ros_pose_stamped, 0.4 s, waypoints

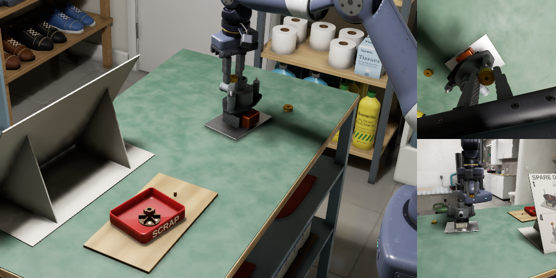R 612 -225 163, 0 0 -100, 61 80 0, 26. Camera 159 1270 969, 27 -80 -54, -94 -34 3
pose: {position: {x: 0.6121, y: -0.2250, z: 0.1634}, orientation: {x: -0.319, y: -0.948, z: 0.000, w: 0.000}}
gripper: {position: 0.0255}

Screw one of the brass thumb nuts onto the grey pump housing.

pose: {position: {x: 0.6121, y: -0.2238, z: 0.1338}, orientation: {x: -0.320, y: -0.948, z: 0.000, w: -0.001}}
gripper: {position: 0.0012}
